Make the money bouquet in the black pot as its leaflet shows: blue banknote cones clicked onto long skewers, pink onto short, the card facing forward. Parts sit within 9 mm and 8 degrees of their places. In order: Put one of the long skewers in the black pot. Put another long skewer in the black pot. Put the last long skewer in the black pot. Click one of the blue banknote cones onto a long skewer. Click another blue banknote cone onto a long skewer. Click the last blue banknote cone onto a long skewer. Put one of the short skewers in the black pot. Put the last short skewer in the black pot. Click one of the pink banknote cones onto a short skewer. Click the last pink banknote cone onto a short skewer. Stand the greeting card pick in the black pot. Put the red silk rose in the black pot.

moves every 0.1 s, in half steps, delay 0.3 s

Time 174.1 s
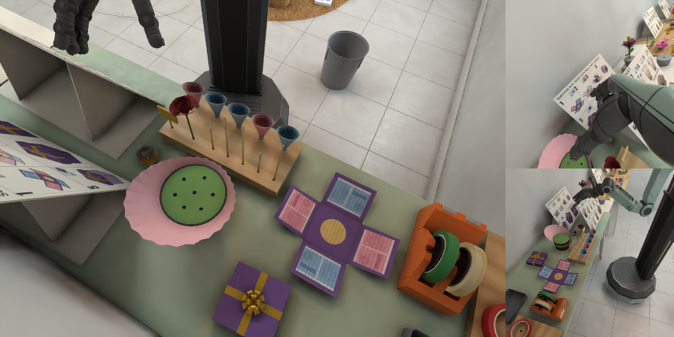C563 R453572338503560420401513507115t519487648i527625649m505626650r484626645e485580459

hold
Rm500498500
Ri497500500m500477498r500488501
Ri495500500m501448482r500451492
Ri493500499m502436455r502430465
Rm502455450r503442438
Rm502481466r503474446
Rm501496487
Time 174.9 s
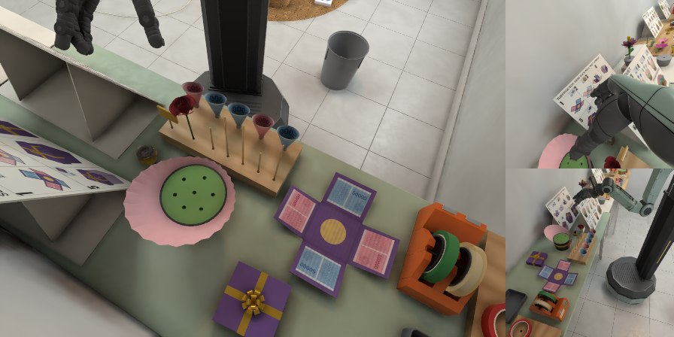C563 R453572338503560420401513507105t519487648i524625649m505597646r484606646e485580459

Rm500499493r500500492
Ri500501500m500500494
R503502499501496503500t500503501i500497500
R507502499505490504500t500507501i500493500
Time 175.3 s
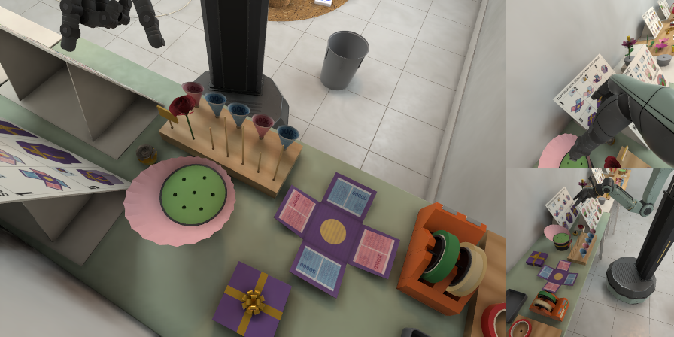C563 R453572338503560420401513507081t520487647i520621650m508553596r486548582e485580459

R512504496510484508500t500510501i500491500
R518506494513478512500t500511500i500491500
R522508494514472514500t500510500i500490500
R522508494514470514500t500510500i500490500
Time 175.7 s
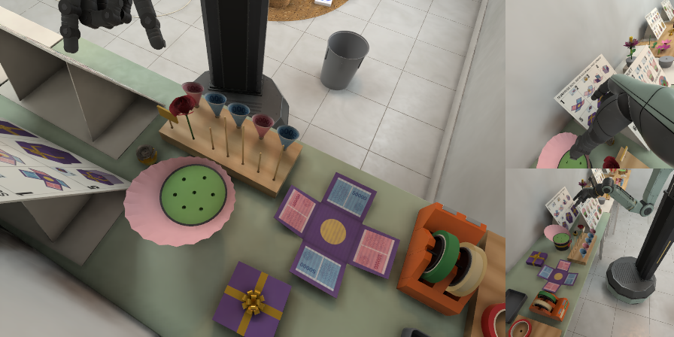C563 R454573338505561421401512503075t520490648i520617650m508553590r486548580e485580460

R524508495514470514500t500510500i500490500
R525506493513470516500t500511500i500490500
R525508493513468516500t500511500i500489500
R525510493513468516500t500510500i500489500
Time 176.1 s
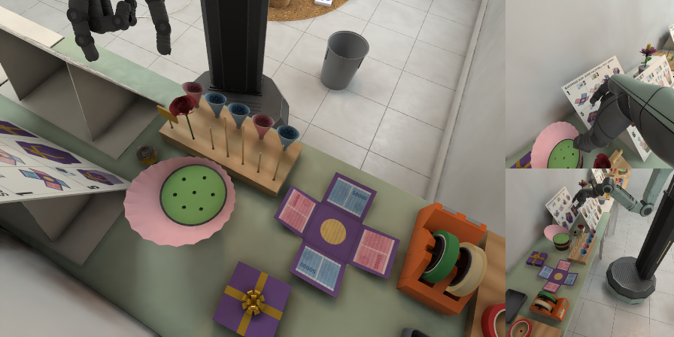C563 R459575337513570429401502484055t520504649i520604650m508553590r486548580e485580460

R525508493511470515500t500510500i500489500
R525508493511470515500t500510500i501489500
R526510494510468517500t500510500i501489500
R527510492510468517500t500510500i501489500
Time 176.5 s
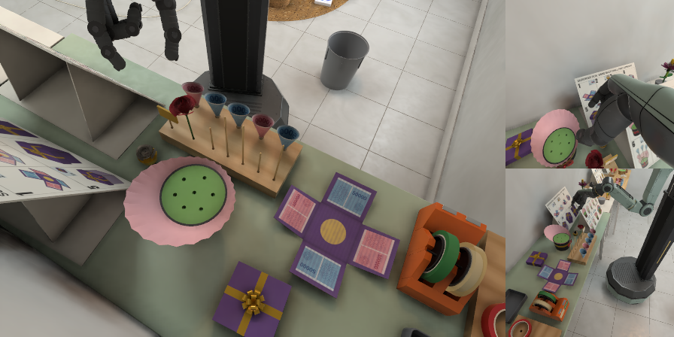C563 R464577336519578441408492461035t520517649i520590650m508553590r486548580e484580459

R527508492508468516500t500510500i500495500
R527508492508468516500
R526508494508470516500t501510498i502488497m500500498r500500498
R526510494507470516500t500501500i500498500m500500501r500500499
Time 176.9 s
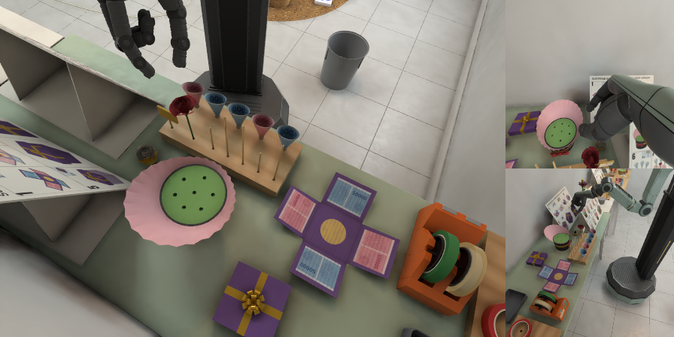C563 R470580334520586452422485440016t520529649i521577650m508552590r486548580e484580458

R526510494506468518500t500502500m500500501
R529510493506468518500t500506499i500497499m500499500
R529510493504468517500t501520494i503482493m500500496r500501497
R529510493504468517500t500501500i500501500m500500499r500500501
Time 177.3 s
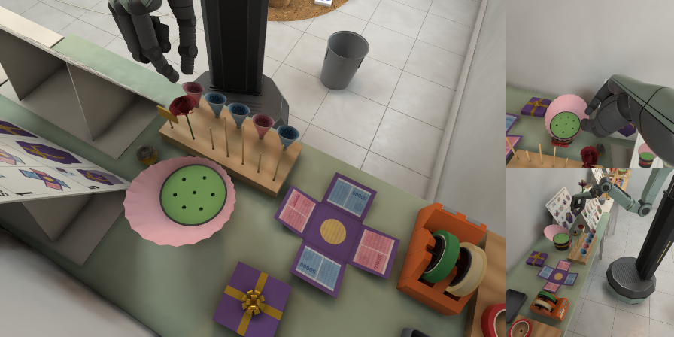C563 R476582333519591462440480422002t520539648i522568649m508552589r486548579e484579456

R528510494503468519500t499494502i498509503m500500501
R530510495501468518500
R530512495501468518500m500500501
R530512495501468520500
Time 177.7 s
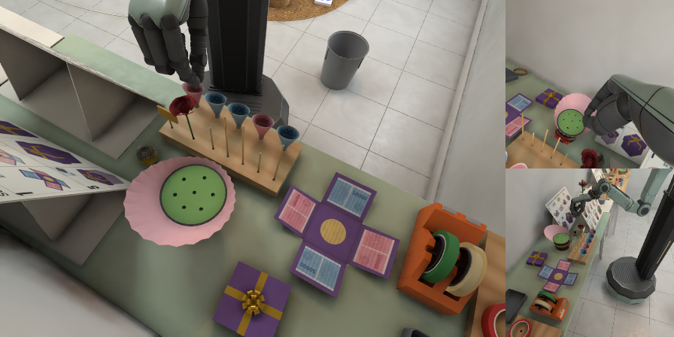C563 R482584332514594470465477409000t520547646i523563647m508552587r486549578e484579454

R530512495499468519500t500499500i500501500
R530510495497470518500
R530510495497470518500
R530512495497468518500
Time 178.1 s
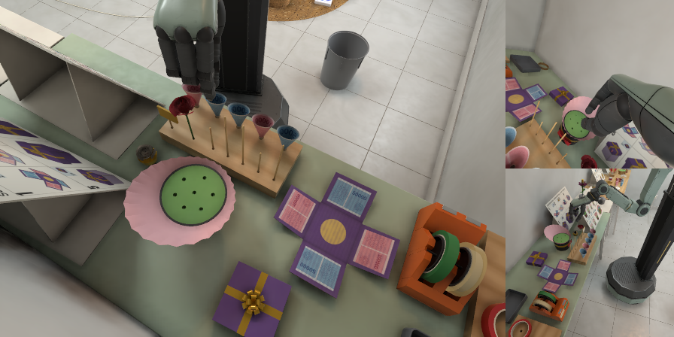C563 R489587331506596474492474404002t519541649i521572650m508552589r487548580e485579452

R530512495495468517500
R530512495493468517500
R529514497493470517500
R529512497492470518500
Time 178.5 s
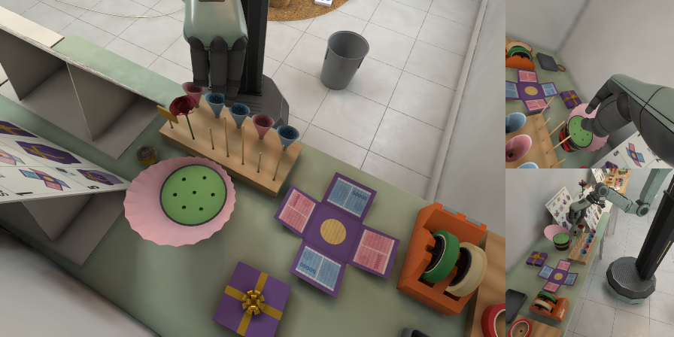C563 R495590330498596472519473406003t519540649i521572650m508552590r487548580e485579452

R529512497492470518500
R531514498491470518500
R531514498491470518500
R531514498491470518500
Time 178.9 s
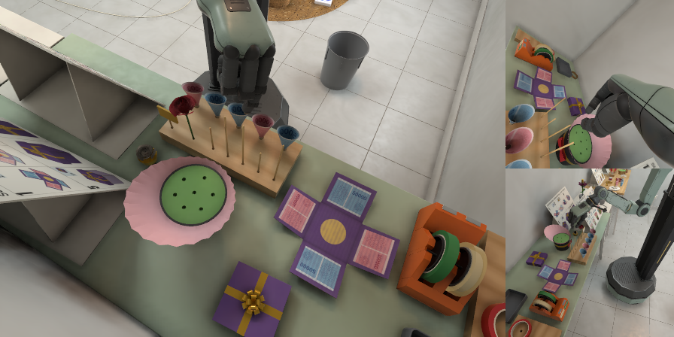C563 R502592329492594466545473415003t519540649i521572650m508552590r487548580e486579452

R529512497489470517500
R529512497489470517500
R529514497489470517500
R529514497486470518500
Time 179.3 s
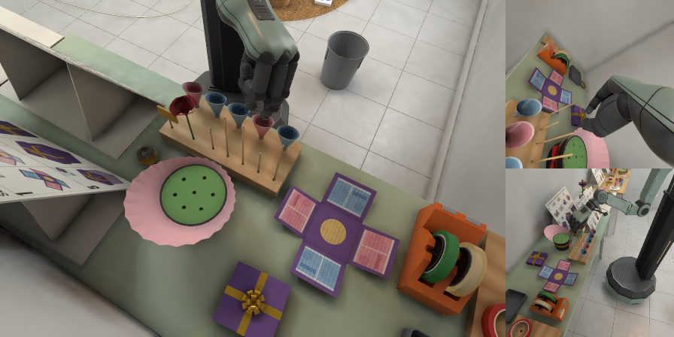C563 R508595328487589457567475430003t519540649i521572650m508552590r487548580e486579452

R529514499487472516500
R527514498488474514500
R520510498489480511500
R515508500492486508500
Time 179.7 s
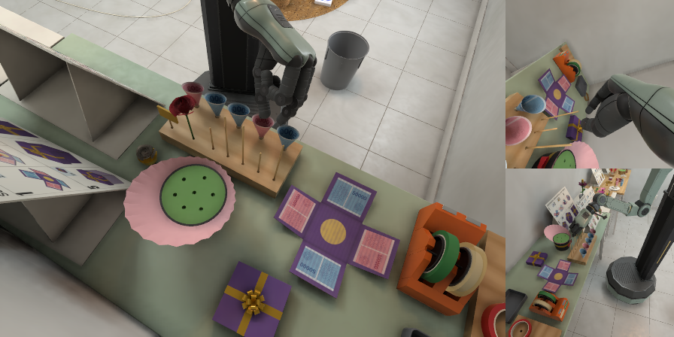C563 R515598327487583445584480449003t519540649i521572650m508552590r487548580e487579452

R509504499496490505500
hold
R500500500
hold
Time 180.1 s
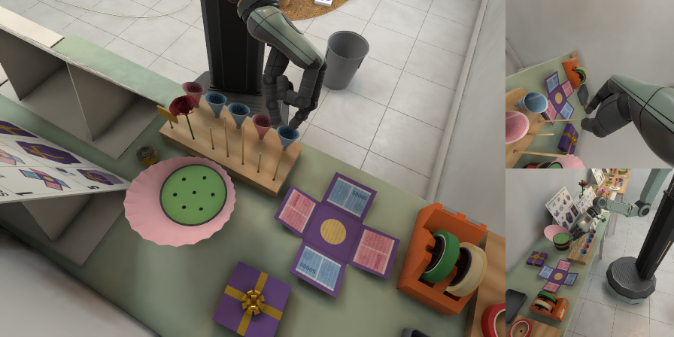C563 R520600326488577437592485465003t519540649i521572650m508552590r487548580e487579452

hold
R501502498500506500500
R504506495498514499500
R506510492500522500500
R506514490500530500500
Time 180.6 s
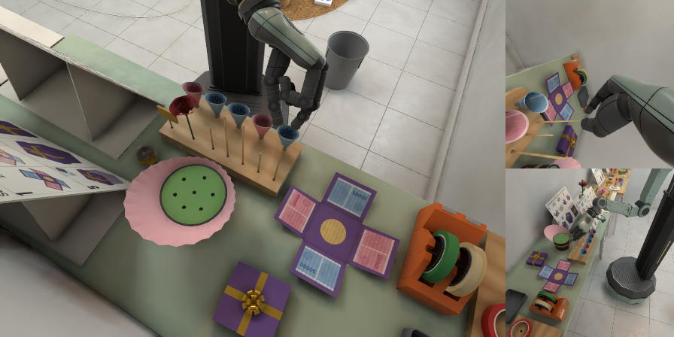C563 R520600326489576436593485467003t519540649i521572650m508552590r487548580e487579452

R507514488499534502500
R507514488499534502500
R507512488498532499500
R505514489498530499500
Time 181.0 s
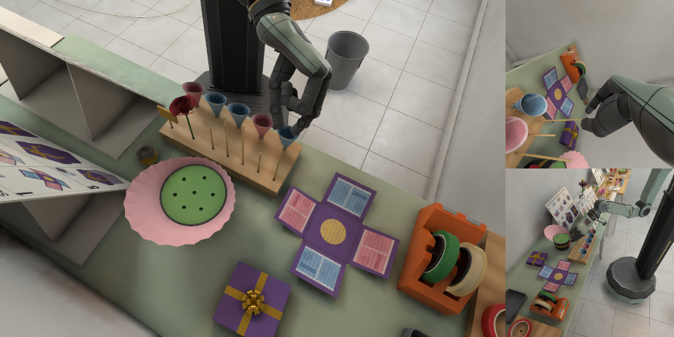C563 R521603324479576439586485452003t519540649i521572650m508552590r487548580e488579453

R501514487499526502500
R498516488499520502500
R496518490498516499500
R492518488498512499500
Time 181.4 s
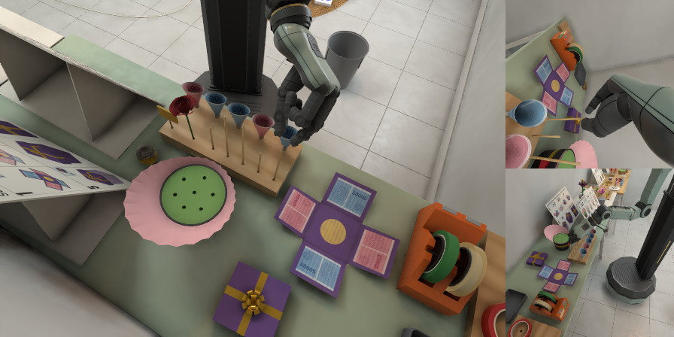C563 R522606322465576446572485432003t519540649i521572650m508552590r487548580e491578451

R493514491500508500500
hold
hold
hold
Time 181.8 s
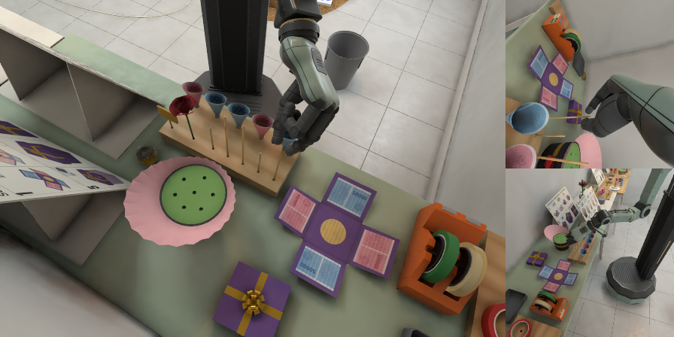C563 R520610319458576450562485423003t519540649i521572650m508552590r487548580e492578449

hold
Rt500501500i500498500
Rt500505500i500495500
hold
Rt500504500i501494500
Rt500504500i501494500
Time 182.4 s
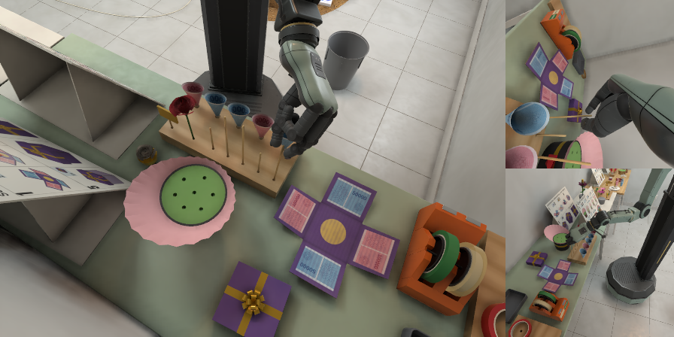C563 R520610319457576451561485422003t519540649i521572650m508552590r487548580e493578448

Rt500504500i501495500
Rt500501500i500498499
Rt501504498i501494497m500500498r500500498
Ri501495498m500500496r500500496
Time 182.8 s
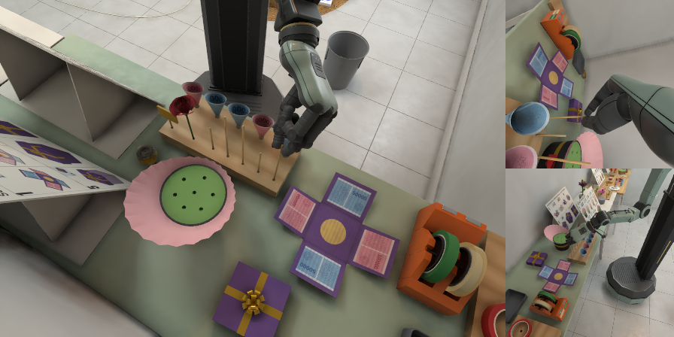C563 R520610319457576451561485422000t519545649i522566651m508552589r487548580e493578448

Rt501506498i500499499
Rt500506499i500499500m500500496r500500496
Ri499500500m500500497
Ri500499499m500500497r500501498
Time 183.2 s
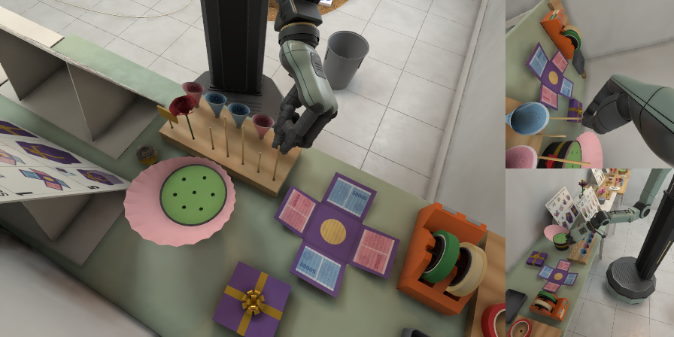C563 R520610319457576451561485422000t519546648i523558649m508552587r487548578e493578448

Rr500501499
Rt501501500i500501500m500500501r500501501
Rt501496500i499507501m500500505r500499504
Rt500492500i498511501m500500507r500499506
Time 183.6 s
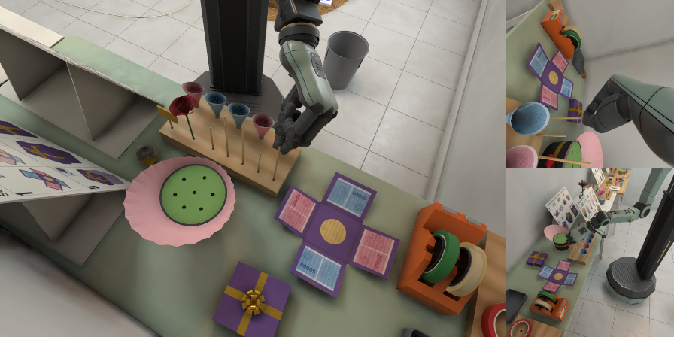C563 R520610319457576451561485422000t519548648i523560650m508552583r487549574e493578448

Ri499512500
Ri499507500
hold
hold
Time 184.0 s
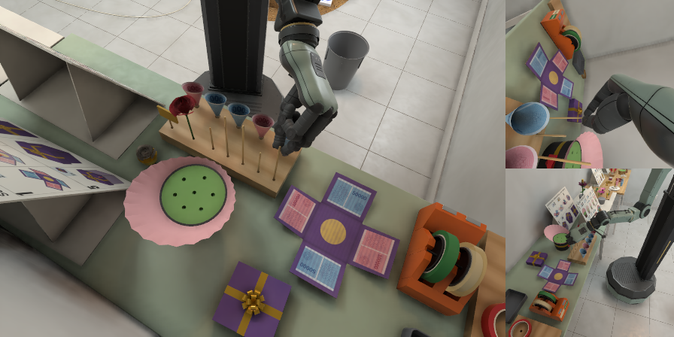C563 R520610319457576451561485422000t520545648i522566650m508552587r487548578e493578448

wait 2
R501496503500494500500
R501492507500486500500
R500488511500480500500
R498486514500476500500
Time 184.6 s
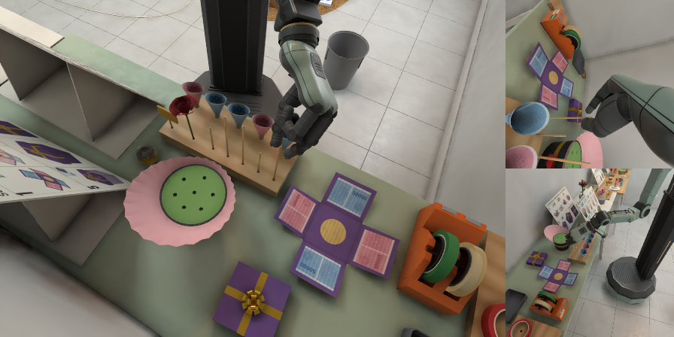C563 R520610319457576451561485422003t519540648i521573650m508552590r487548580e493578448

R500482515500470500500
R500482515502468501500
R500480515502468501500
R500480515501468498500
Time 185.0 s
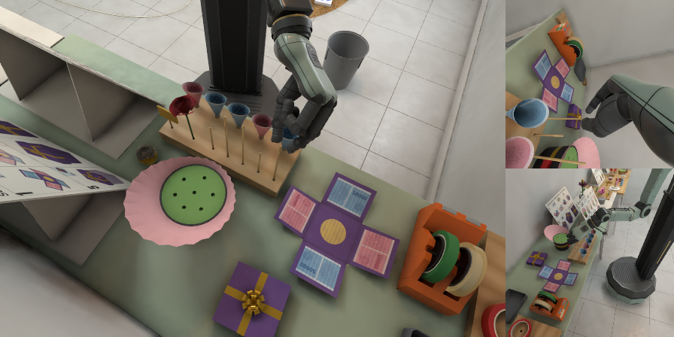C563 R521608321464576445572485432003t519540648i521573650m508552590r487548580e491578451

R499482513501470498500
R499486513500476500500
R501490509500482500500
R500494506502486501500
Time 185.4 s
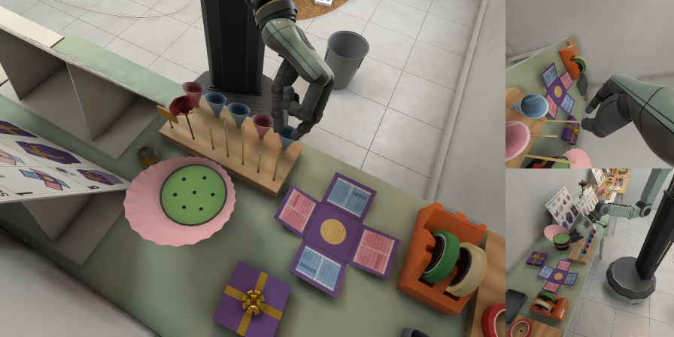C563 R521603324479576438586485452003t519540648i521573650m508552590r487548580e488579453

R499496502502492501500
hold
R500500500
hold
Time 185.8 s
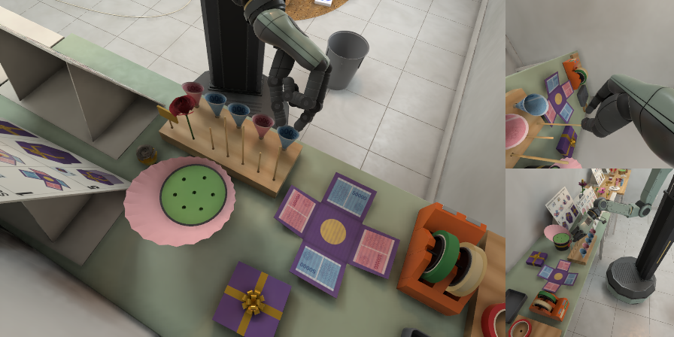C563 R522601326488576436593486465003t519540648i521573650m508552590r487548580e487579453

R500500500500502500500
R502504496500510500500
R500508494501518498500
R500510489501526498500
R501512487500530500500
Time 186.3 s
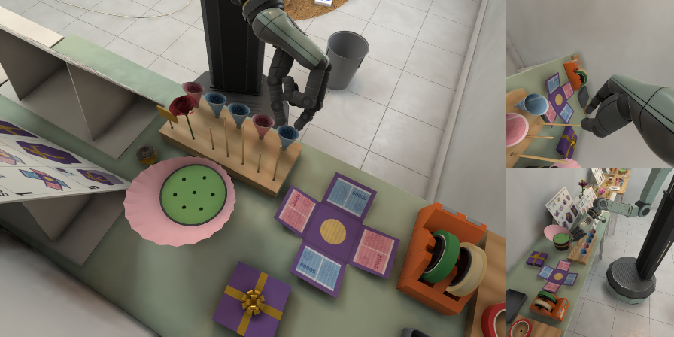C563 R522601326488576436593486466003t519540648i521573650m508552590r487548580e487579452

R501514487499532502500
R501512487500534500500
R501512487498532499500
R499512487497528501500
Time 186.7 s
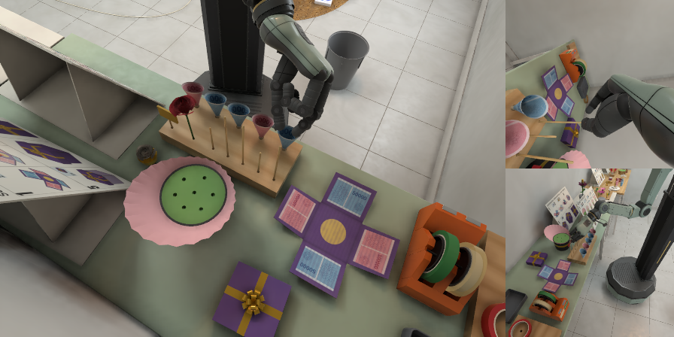C563 R521603324477577440585485450003t519540648i521573650m508552590r487548580e488579453

R497514486500524500500
R493516486500518500500
R492518488499514502500
R491516490500512500500
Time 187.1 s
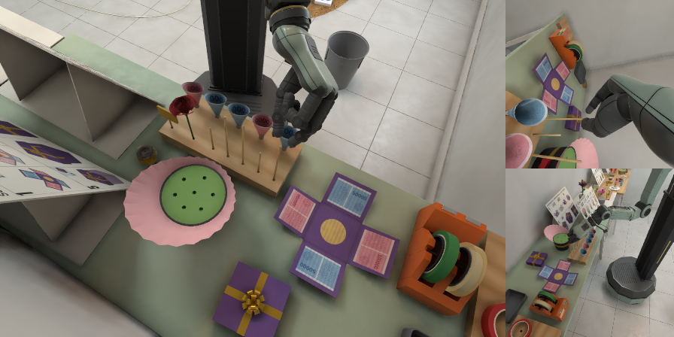C563 R521606321464576447571485431003t519540648i521573650m508552590r487548580e491578451

R494510493
hold
hold
hold
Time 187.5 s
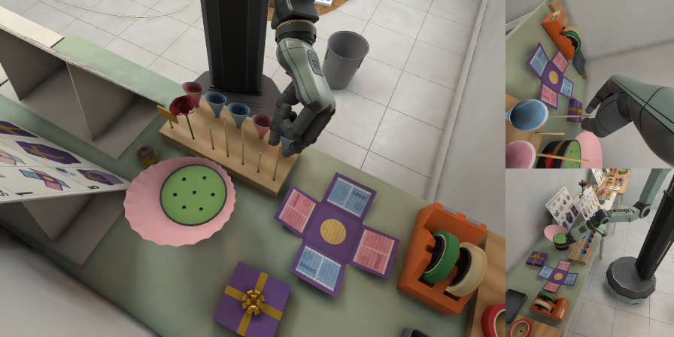C563 R519610319457576452562485423003t519540648i521573650m508552590r487548580e492578448

R500500500
R501500498t500501500i500499500
Rt500504500i500495500
hold
Rt501504500i501495500
Rt500503500i500495500
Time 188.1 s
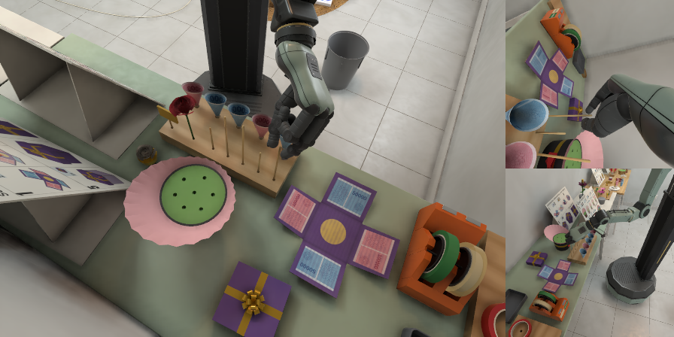C563 R519610318457577452561485422003t519540648i521573650m508552590r487548580e492578448

Rt500503500i500495500
Rt500503500i501495500
Rt500501500i500497499
Rt501504499i501495498m500500497r500500497
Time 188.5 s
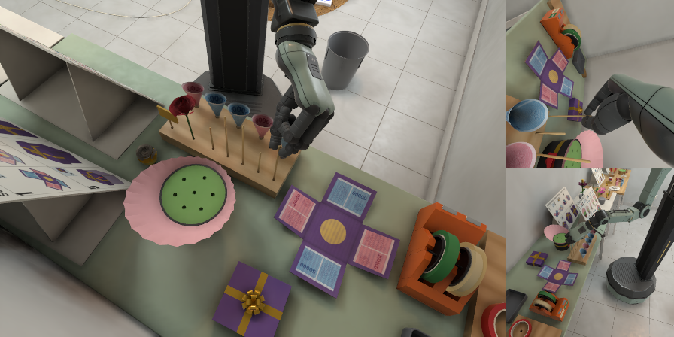C563 R519610318457577452561485422000t519545648i522567650m508552590r487548580e492578448

R498500499i501495498m500499496r500500496
Rt501505498i500498499
Rt501505498i500499499m500500496r500500496
Ri500499499m500500496
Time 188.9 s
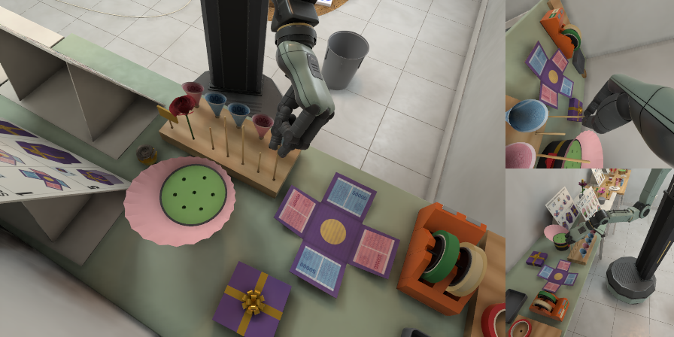C563 R519610318457577452561485422000t519545649i522563651m508552589r487548579e493578448

hold
Ri500499499m500501497r500501498
Rt500504499m500501499
Rt500501500i500499500r500500501
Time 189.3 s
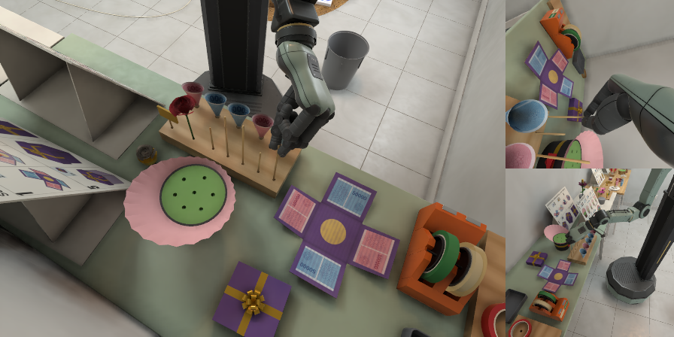C563 R519610318457577452561485422000t519545649i522563650m508552583r487548574e493578448

Rt500499500i500501500m500499502
Rr500499501
Rt500499500i500501500
Rt500499500i499502501
Rt500497500i499505501
Rt500493500i498512501m500500502r500500502
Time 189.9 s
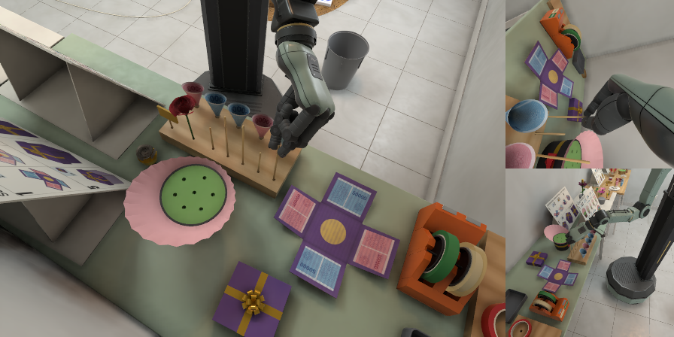C563 R519610318457577452561485422000t519543649i522563650m508552583r487549574e493578448

R500500500i499510500m500500504r500500504
Rt500497500i499505499m500501505r500500505
Rt500501500i500501499m500500503
Rm500500502r500500502
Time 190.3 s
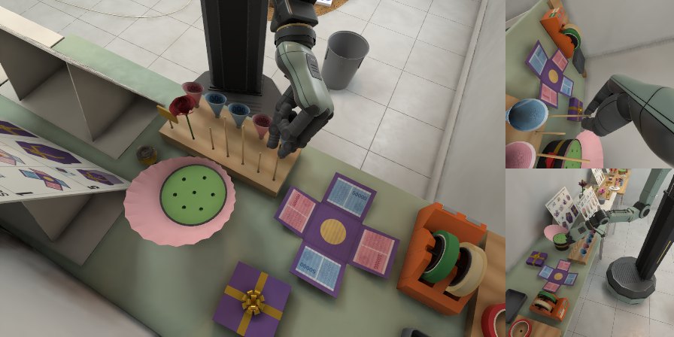C563 R518610318457577452561485422001t519540649i521568651m508552583r487548574e492578448

Rt500503500m500500502r500500501
hold
hold
R501496503500494500500i500499500
R501492507500486500500
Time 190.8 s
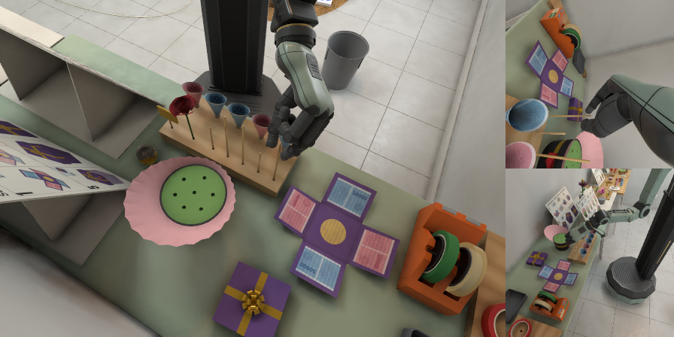C563 R518610318457577452561485422005t519539649i521573650m508552589r487548579e492578448

R499488513500480500500
R500486515500476500500
R500482515498470499500
R499482517500468500500
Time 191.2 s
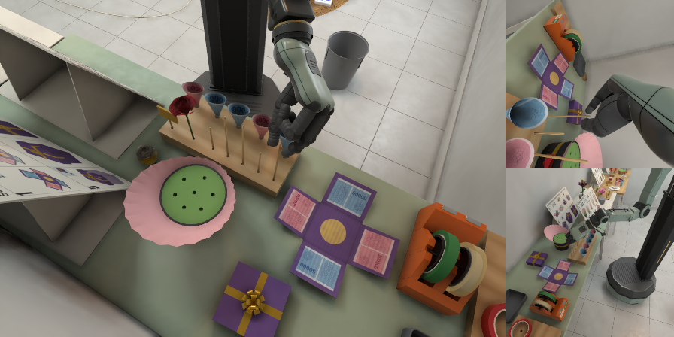C563 R519609319461577449567485427004t519539649i521572650m508552590r487548579e492578449

R499482517500468500500
R500482515500468500500
R499484513500472500500
R500486511500474500500
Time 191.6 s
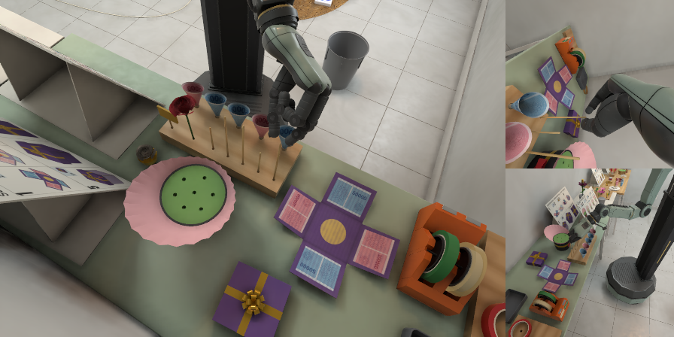C563 R519605322473576441581485444004t519539649i521572650m508552590r487548579e489579453

R501488509500480500500
R501492507500486500500
hold
hold
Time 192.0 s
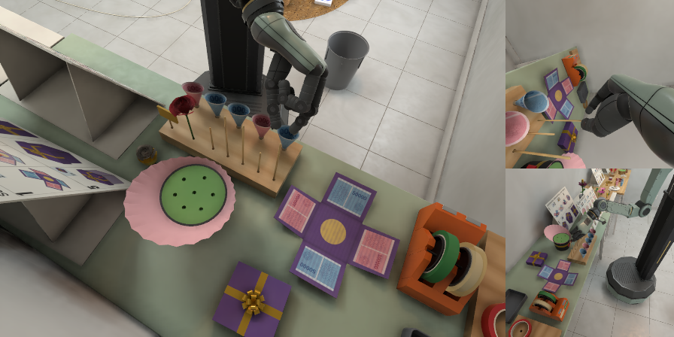C563 R520602325486575436591485462004t519539649i521572650m508552590r487548579e487579453

hold
hold
R499504497502508501500
R500508494502518501500
R504510491500526500500
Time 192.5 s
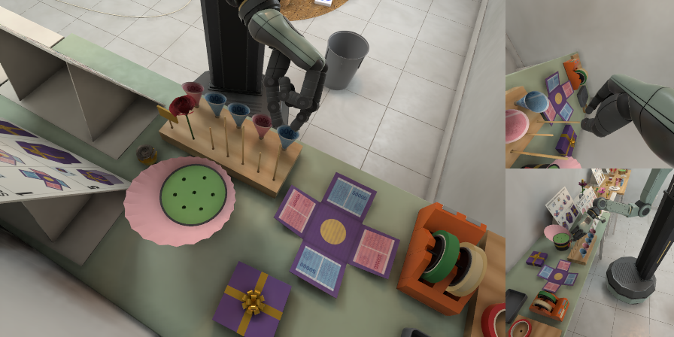C563 R520601326489575435593485466004t519539649i521572650m508552590r487548579e487579453

R506512490500532500500
R505514487500534500500
R505512487500532500500
R505512489500530500500
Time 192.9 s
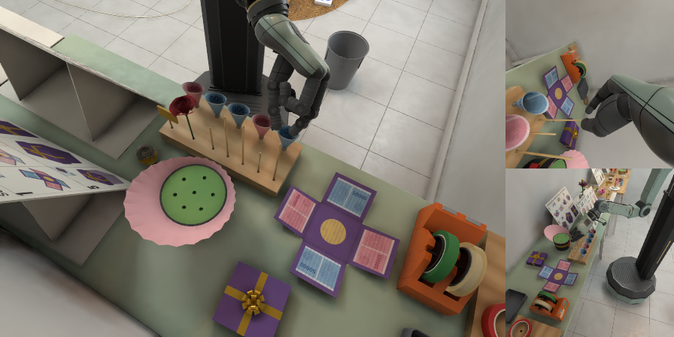C563 R520603324479576439587486452004t519539649i521572650m508552590r487548579e488579453

R503512488500530500500
R499514487500524500500
R496516488499518502500
R492518488499514502500
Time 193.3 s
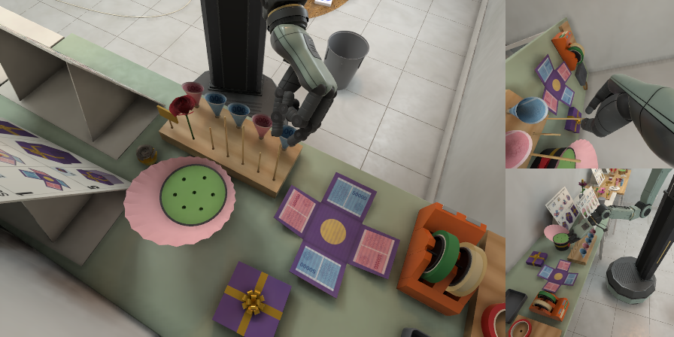C563 R520606322465577446573486433004t519539649i521572650m508552590r487548579e490579452

R492516488498512499500
R494510493
hold
hold
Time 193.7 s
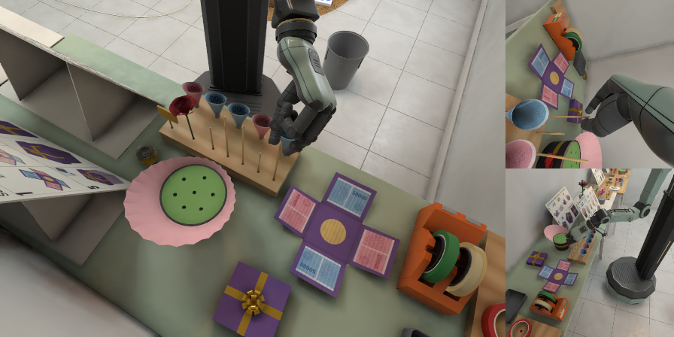C563 R519610319458576451563486423004t519539649i521572650m508552590r487548579e492578449

hold
R501498503
Rt500502500i500498500
Rt500505500i500495500
Rt500505500i500494500
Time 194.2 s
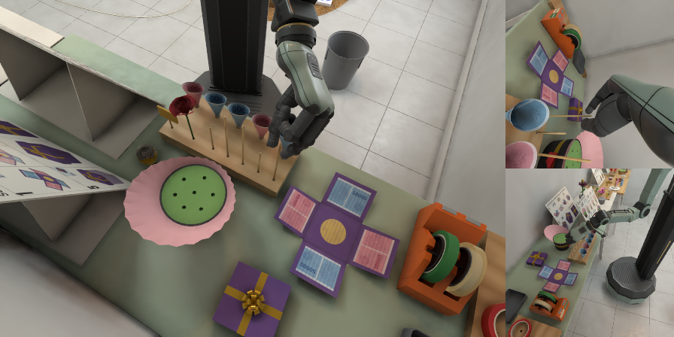C563 R519610319457576452561485422004t519539649i521572650m508552590r487548579e492578448

Rt500505500i501494500
Rt500505500i501494500
Rt500505500
Rt501503499i501496499m500500499
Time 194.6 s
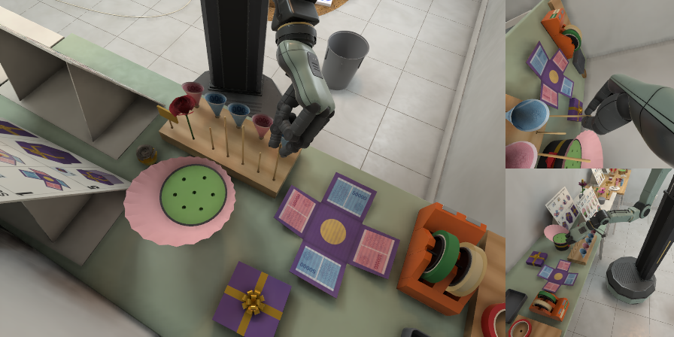C563 R519610319457576452561485422000t519544649i522567651m508552590r487548579e492578448

Rt501505498i501494498m500500497r500501497
Rm500499496r500500496
Rt501507498i501493498m500500496
Rm500500496r500500497
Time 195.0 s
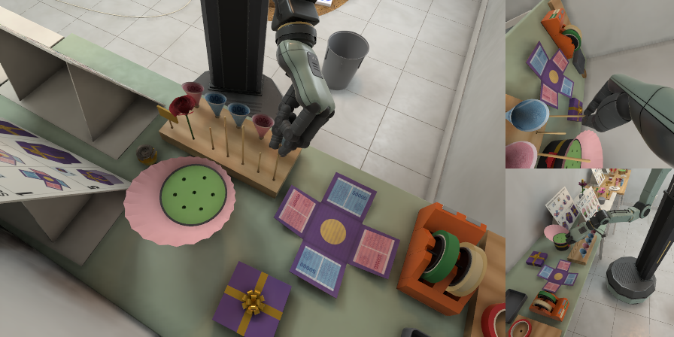C563 R519610319457576452561485422000t519546649i522565651m508552589r487548579e492578448

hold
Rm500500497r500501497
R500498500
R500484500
